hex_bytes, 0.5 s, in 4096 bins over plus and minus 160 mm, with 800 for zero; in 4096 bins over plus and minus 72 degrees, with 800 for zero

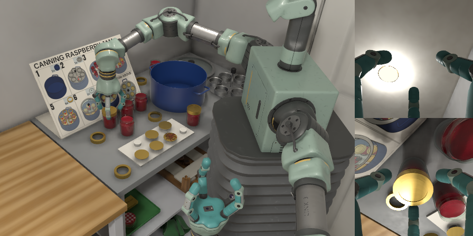R -218 846 1212, 0 100 0, 90 0 -44, 71, tips 0 -44 147, 37 22 146, -38 21 147. L 100 532 537, 0 -100 0, -20 0 98, 72, tips 0 44 146, 38 -22 147, -38 -22 147. Base. Camera 926, 3 58 81, 100 -6 0

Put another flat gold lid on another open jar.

81FA306007FF8016F49648008368007CC7E38018367EC8038008008008008008007DE800800800800800800800800800800800800
